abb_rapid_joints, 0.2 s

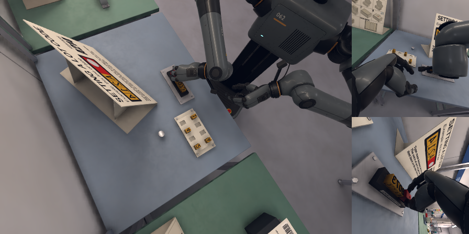R joints 111 61 -116 106 -115 100 -93, 514 -293 52, -22 -60 -77, 81 -56 20, 7, tips 16 30 123, 25 62 124, 6 45 64, -14 43 57. L joints 62 65 -50 122 -110 51 -88, 468 -44 121, -11 -72 -68, -99 1 15, 17, tips 16 -23 123, 26 -70 125, 6 -44 75, -13 -40 66. Torso joints 553. Base. Camera 879 -118 715, -29 -8 -95, -58 80 11
T_ROB_R: MoveAbsJ [111.3,60.6,-115.8,105.9,-115.3,100.4,-92.9], vmax, fine, tool0;
T_ROB_R: g_MoveTo 6.8;
T_ROB_R: Set_thumb [16.2,30.3,123.1];
T_ROB_R: Set_index [24.9,62.1,124.3];
T_ROB_R: Set_middle [5.6,45.1,63.7];
T_ROB_R: Set_ring [-13.6,43.0,56.7];
T_ROB_L: MoveAbsJ [61.6,65.0,-50.2,122.1,-109.5,51.2,-87.6], vmax, fine, tool0;
T_ROB_L: g_MoveTo 16.8;
T_ROB_L: Set_thumb [16.3,-23.4,123.3];
T_ROB_L: Set_index [25.6,-69.7,125.0];
T_ROB_L: Set_middle [5.6,-43.6,74.5];
T_ROB_L: Set_ring [-13.1,-40.1,66.4];
Set_torso [552.8];
Set_base [0.0,0.0,0.0];

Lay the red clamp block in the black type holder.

T_ROB_R: MoveAbsJ [111.0,60.6,-115.8,106.3,-115.6,100.2,-91.8], vmax, fine, tool0;
T_ROB_R: g_MoveTo 0.0;
T_ROB_R: Set_thumb [19.4,45.0,119.0];
T_ROB_R: Set_index [23.9,48.2,119.4];
T_ROB_R: Set_middle [5.6,45.1,63.6];
T_ROB_R: Set_ring [-13.5,43.1,56.7];
T_ROB_L: g_MoveTo 16.9;
T_ROB_L: Set_thumb [16.4,-23.3,123.4];
T_ROB_L: Set_index [25.5,-69.7,125.0];
T_ROB_L: Set_middle [5.6,-43.8,74.2];
T_ROB_L: Set_ring [-13.2,-40.2,66.1];
Set_base [0.1,0.0,0.0];
